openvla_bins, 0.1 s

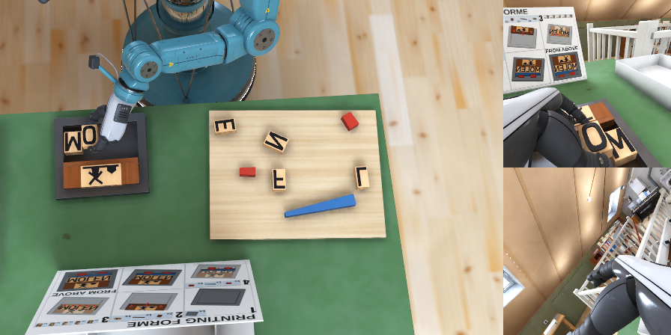R -387 -250 1058, 43 87 -25, -90 40 -19, 96, tips 15 -12 123, 21 106 124, 4 106 125. L -358 -70 1498, -66 27 70, -10 -95 28, 30, tips 15 -16 124, 15 -75 125, 7 -45 63. Base. Camera 1492, 6 -29 -96

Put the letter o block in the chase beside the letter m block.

128 128 128 128 128 128 255 128 128 128 128 128 128 128 128 128 128 128 128 128 128 128 38 128 128 128 128 128 128 128 128 128 128 128 128
